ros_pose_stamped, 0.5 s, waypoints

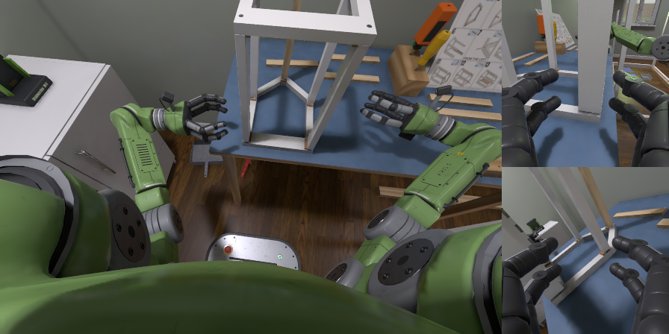R 534 -271 130, 47 88 -8, 76 -46 -46, 60, tips 19 -38 147, 18 38 146, -18 38 147, -18 -38 147. L 451 135 107, 19 -98 -1, -98 -19 0, 61, tips 18 39 146, 18 -38 147, -18 -38 146, -18 38 146. Base. Camera 93 7 548, 44 6 -90, 13 -99 0
right_pose: {position: {x: 0.5343, y: -0.2715, z: 0.1301}, orientation: {x: -0.704, y: -0.214, z: -0.482, w: 0.476}}
right_gripper: {position: 0.0605}
right_thumb: {thumb_x: 0.0187, thumb_y: -0.0382, thumb_z: 0.1466}
right_index: {index_x: 0.0184, index_y: 0.0383, index_z: 0.1462}
right_middle: {middle_x: -0.0184, middle_y: 0.0381, middle_z: 0.1468}
right_ring: {ring_x: -0.0184, ring_y: -0.0382, ring_z: 0.1467}
left_pose: {position: {x: 0.4515, y: 0.1352, z: 0.1067}, orientation: {x: 0.548, y: -0.452, z: 0.544, w: 0.447}}
left_gripper: {position: 0.0609}
left_thumb: {thumb_x: 0.0184, thumb_y: 0.0386, thumb_z: 0.1465}
left_index: {index_x: 0.0184, index_y: -0.0383, index_z: 0.1465}
left_middle: {middle_x: -0.0184, middle_y: -0.0383, middle_z: 0.1462}
left_ring: {ring_x: -0.0184, ring_y: 0.0383, ring_z: 0.1461}
base: {forward: 0.0000, left: 0.0000, turn_left: 0.000}

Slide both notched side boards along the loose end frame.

right_pose: {position: {x: 0.4397, y: -0.2066, z: 0.1040}, orientation: {x: -0.588, y: -0.395, z: -0.540, w: 0.455}}
right_gripper: {position: 0.0609}
right_thumb: {thumb_x: 0.0187, thumb_y: -0.0379, thumb_z: 0.1466}
right_middle: {middle_x: -0.0184, middle_y: 0.0382, middle_z: 0.1469}
right_ring: {ring_x: -0.0184, ring_y: -0.0379, ring_z: 0.1467}
left_pose: {position: {x: 0.4460, y: 0.1084, z: 0.1047}, orientation: {x: 0.551, y: -0.450, z: 0.544, w: 0.444}}
left_gripper: {position: 0.0611}
left_thumb: {thumb_x: 0.0184, thumb_y: 0.0383, thumb_z: 0.1465}
left_index: {index_x: 0.0184, index_y: -0.0384, index_z: 0.1465}
left_middle: {middle_x: -0.0184, middle_y: -0.0385, middle_z: 0.1462}
left_ring: {ring_x: -0.0184, ring_y: 0.0386, ring_z: 0.1461}
base: {forward: 0.0000, left: 0.0001, turn_left: 0.000}
